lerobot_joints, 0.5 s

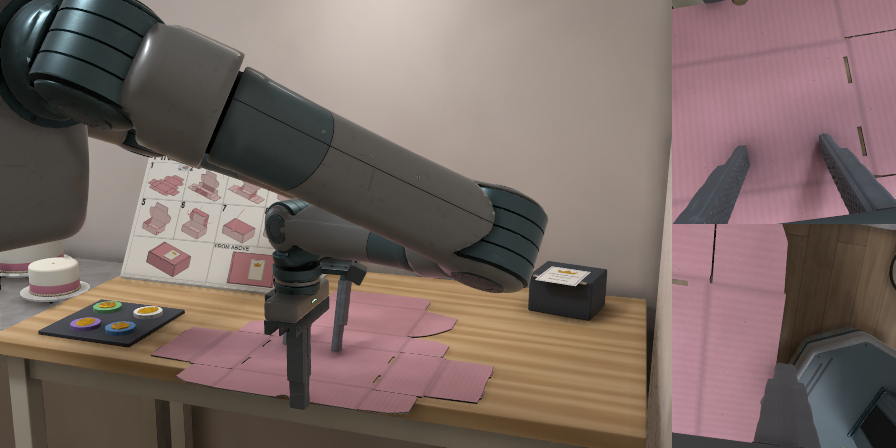R joints 58 38 -93 124 57 -86 -25, 416 -146 11, 0 0 -100, -93 -38 0, 0. L joints 73 10 -99 69 97 -75 79, 581 -14 18, -29 -12 -95, -38 93 0, 76. Torso joints 767. Base. Camera -368 -933 529, 72 66 -23, 67 -74 0
{"right_j1.pos": 58.5, "right_j2.pos": 38.1, "right_j3.pos": -93.0, "right_j4.pos": 123.7, "right_j5.pos": 56.8, "right_j6.pos": -85.8, "right_j7.pos": -24.6, "right_grip.pos": 0, "left_j1.pos": 72.8, "left_j2.pos": 10.3, "left_j3.pos": -99.3, "left_j4.pos": 69.0, "left_j5.pos": 96.9, "left_j6.pos": -75.4, "left_j7.pos": 78.8, "left_grip.pos": 60, "t1.pos": 767.1, "forward.pos": 0.0, "left.pos": 0.0, "turn_left.pos": 0.0}

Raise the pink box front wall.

{"right_j1.pos": 62.0, "right_j2.pos": 37.9, "right_j3.pos": -92.1, "right_j4.pos": 125.1, "right_j5.pos": 60.6, "right_j6.pos": -87.3, "right_j7.pos": -23.8, "right_grip.pos": 0, "left_j1.pos": 71.8, "left_j2.pos": 10.0, "left_j3.pos": -99.6, "left_j4.pos": 68.0, "left_j5.pos": 96.8, "left_j6.pos": -74.8, "left_j7.pos": 78.2, "left_grip.pos": 60, "t1.pos": 766.6, "forward.pos": 0.1, "left.pos": -0.1, "turn_left.pos": 0.0}
